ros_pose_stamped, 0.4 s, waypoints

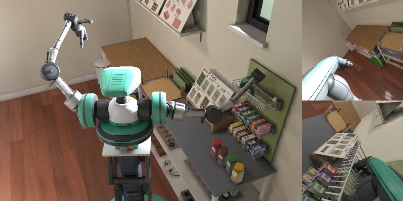R 206 -766 514, 13 -32 -94, 92 39 0, 72, tips 15 8 125, 21 95 127, 4 94 126, -12 89 122, -28 93 108. L 393 267 793, 0 0 -100, -100 0 0, 96, tips 15 12 123, 21 -106 124, 4 -106 125, -13 -107 122, -28 -104 102. Base. Camera -1250 -210 1543, 80 3 -60, 1 -100 -4
right_pose: {position: {x: 0.2056, y: -0.7663, z: 0.5144}, orientation: {x: 0.546, y: 0.820, z: -0.095, w: 0.145}}
right_gripper: {position: 0.0720}
right_thumb: {thumb_x: 0.0154, thumb_y: 0.0078, thumb_z: 0.1248}
right_index: {index_x: 0.0210, index_y: 0.0955, index_z: 0.1268}
right_middle: {middle_x: 0.0043, middle_y: 0.0941, middle_z: 0.1255}
right_ring: {ring_x: -0.0123, ring_y: 0.0895, ring_z: 0.1216}
right_little: {little_x: -0.0277, little_y: 0.0927, little_z: 0.1079}
left_pose: {position: {x: 0.3934, y: 0.2669, z: 0.7930}, orientation: {x: 0.708, y: -0.707, z: -0.001, w: 0.000}}
left_gripper: {position: 0.0960}
left_thumb: {thumb_x: 0.0150, thumb_y: 0.0120, thumb_z: 0.1231}
left_index: {index_x: 0.0211, index_y: -0.1057, index_z: 0.1242}
left_middle: {middle_x: 0.0040, middle_y: -0.1062, middle_z: 0.1253}
left_ring: {ring_x: -0.0126, ring_y: -0.1069, ring_z: 0.1215}
left_little: {little_x: -0.0282, little_y: -0.1044, little_z: 0.1022}
base: {forward: 0.0000, left: 0.0000, turn_left: 0.000}

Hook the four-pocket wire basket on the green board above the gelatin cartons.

right_pose: {position: {x: 0.2056, y: -0.7723, z: 0.5124}, orientation: {x: 0.544, y: 0.817, z: -0.109, w: 0.160}}
right_gripper: {position: 0.0569}
right_thumb: {thumb_x: 0.0155, thumb_y: 0.0424, thumb_z: 0.1184}
right_index: {index_x: 0.0212, index_y: 0.0814, index_z: 0.1286}
right_middle: {middle_x: 0.0043, middle_y: 0.0762, middle_z: 0.1232}
right_ring: {ring_x: -0.0117, ring_y: 0.0889, ring_z: 0.1218}
right_little: {little_x: -0.0277, little_y: 0.0935, little_z: 0.1080}
left_pose: {position: {x: 0.3930, y: 0.2671, z: 0.7930}, orientation: {x: 0.708, y: -0.707, z: 0.000, w: 0.000}}
base: {forward: -0.0004, left: 0.0001, turn_left: 0.000}
